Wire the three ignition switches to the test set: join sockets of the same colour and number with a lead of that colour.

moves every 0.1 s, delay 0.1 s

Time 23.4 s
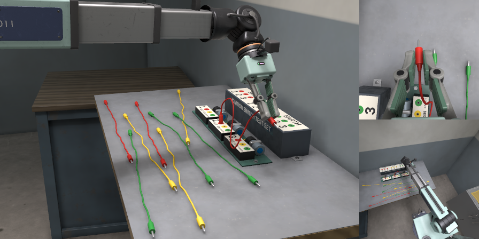C521 R546574471521580444406500465011e510531491

R509432552525502509500
R510439558526502509500
R511449565526502509500
R512459571527502510500
R513472577527502510500
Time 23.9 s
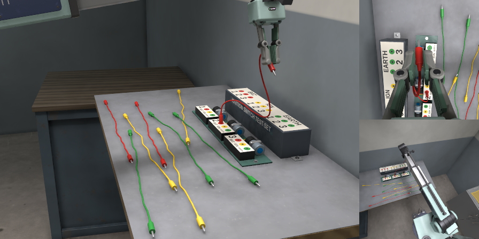C521 R549549493509596475405500468011e520500496

R513482580527503509500
R513490583527503509500
R513495584527503509500
R514500584527502508500
R513506583526502508500
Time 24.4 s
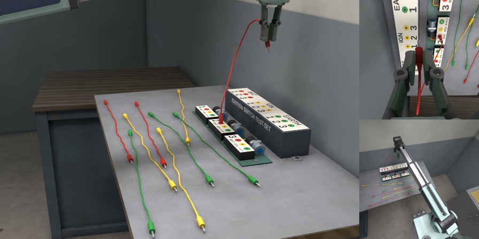C521 R554542525496599511404499471011e533490506

R511518581525502507500
R508531577523503507500
R503550564522503506500
R499566549520503506500
R494577536517502505500
